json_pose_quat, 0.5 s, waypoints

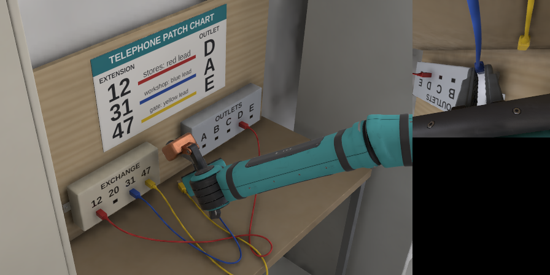R 736 291 61, 78 -40 -48, 26 91 -33, 12. Camera -180 904 955, 67 -46 -58, -57 -82 0
{"arm": {"position": [0.736, 0.291, 0.061], "rotation": [0.467, 0.038, 0.858, -0.210], "gripper": 0.012}}

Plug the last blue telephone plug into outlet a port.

{"arm": {"position": [0.731, 0.272, 0.073], "rotation": [0.469, -0.115, 0.805, -0.343], "gripper": 0.000}}
